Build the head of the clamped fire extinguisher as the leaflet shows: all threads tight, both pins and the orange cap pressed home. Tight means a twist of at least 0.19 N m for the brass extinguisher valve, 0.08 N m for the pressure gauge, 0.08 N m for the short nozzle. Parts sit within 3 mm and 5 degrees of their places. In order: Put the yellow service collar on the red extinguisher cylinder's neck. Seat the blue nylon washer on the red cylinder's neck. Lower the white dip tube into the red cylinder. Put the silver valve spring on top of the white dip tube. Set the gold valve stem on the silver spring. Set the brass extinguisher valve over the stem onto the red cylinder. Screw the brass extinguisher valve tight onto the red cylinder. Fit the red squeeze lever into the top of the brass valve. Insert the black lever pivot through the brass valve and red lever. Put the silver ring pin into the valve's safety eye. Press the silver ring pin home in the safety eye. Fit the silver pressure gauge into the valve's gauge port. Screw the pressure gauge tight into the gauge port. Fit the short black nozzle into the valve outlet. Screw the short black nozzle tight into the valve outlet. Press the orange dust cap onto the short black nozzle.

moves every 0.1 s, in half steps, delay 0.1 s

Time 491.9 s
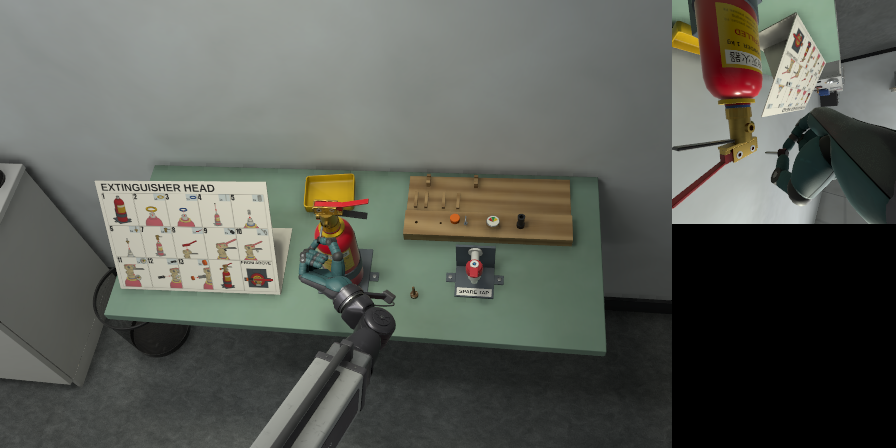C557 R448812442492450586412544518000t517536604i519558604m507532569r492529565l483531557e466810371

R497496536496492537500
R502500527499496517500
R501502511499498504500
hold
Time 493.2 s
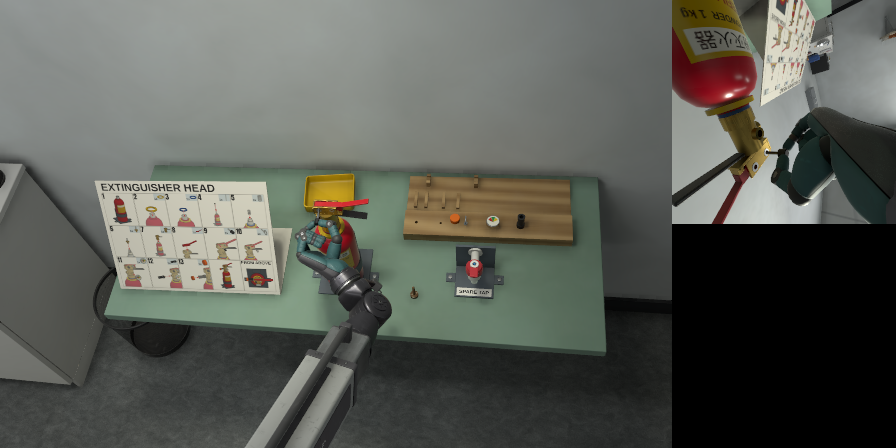C557 R448811452501452588403522514000t517536604i519558604m507532569r492529565l483531557e465815381

R502500510
hold
hold
R504500508t501509494i502490494m500500501l501500501
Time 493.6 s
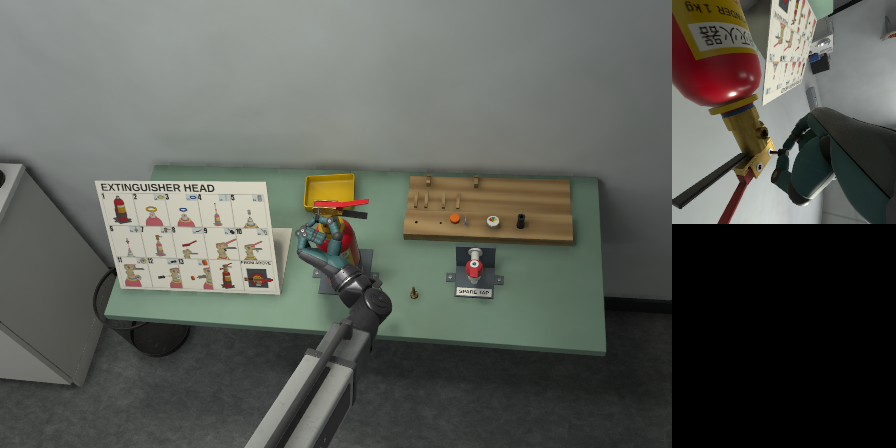C557 R448811453501452588403522513000t517537604i519558604m507532569r492529565l483531557e465815383

R504500514t502515490i503485490m500500502l501500502
R503502515t502518488i504482487l501500501
R503502515i504482487m500500501
R503500515t503519487m500500499r500500498
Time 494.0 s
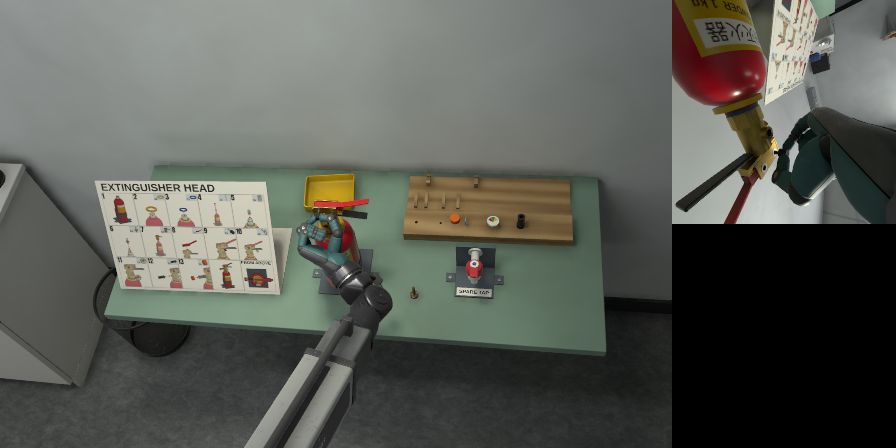C557 R448812455501452588403522513000t516537603i519557603m507532571r492529565l483531557e465815385

R505500517
R503500518
R503500518
R503500518
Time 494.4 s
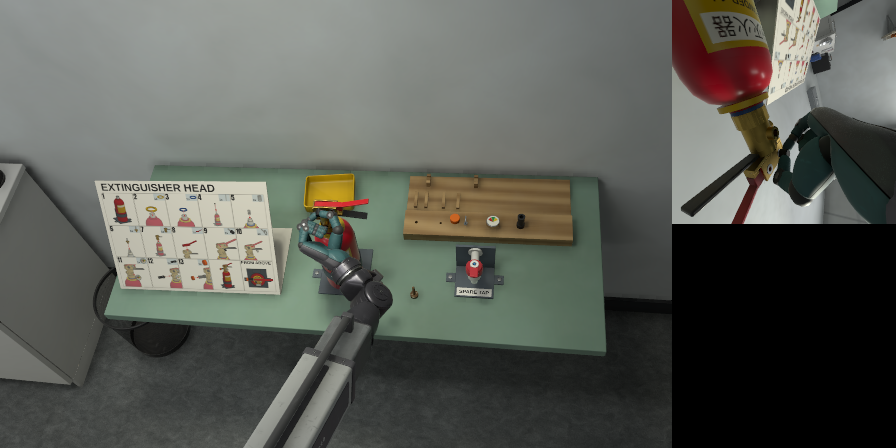C557 R448812457501452588403522514000t515537604i519557603m507532570r492529565l483531557e465815387

R503500518
hold
hold
R502500507t504514492i503486492
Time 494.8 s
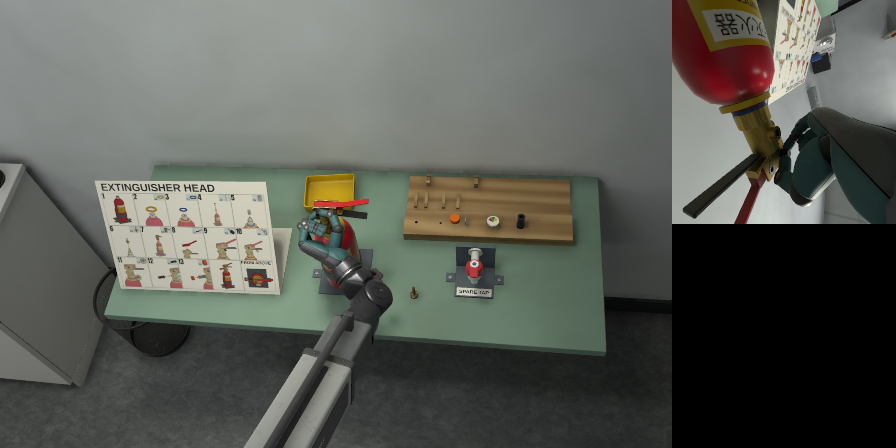C557 R448812458501452588403522514000t514537603i519557602m507532570r492529565l483531557e466816388

R501500498t502505498i501495498r500500499l500501500
R501498498500500500500t500500499i500501500r500500501l500500501
Rt500499499r499500500l500500501
R502498501t500499500i500500499r500500499l500499500
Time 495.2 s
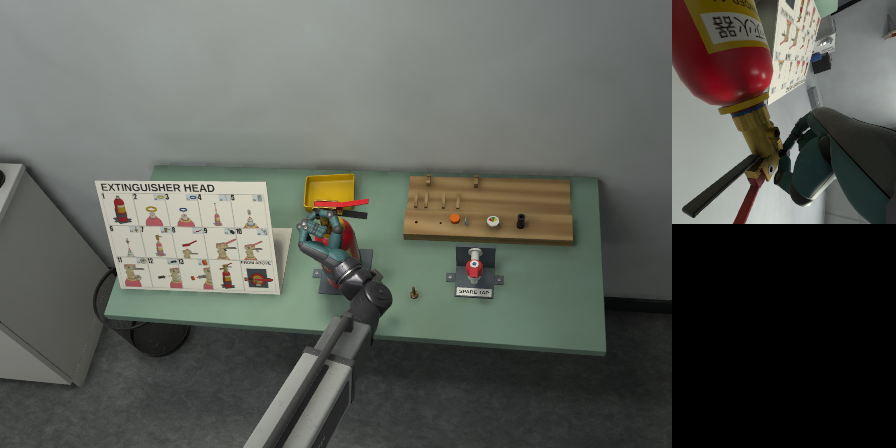C557 R448812457502453588403522514000t514537604i519559603m507532570r493529565l483531557e465815387

Rt500498500r500500499
Rt500497500i500502500l501500500
Rt500492499i499507501m500500504r500500503l501500503
Rt502494500i498508502m500502509r500499505l500501508
Rm500502509r499501509l499500507
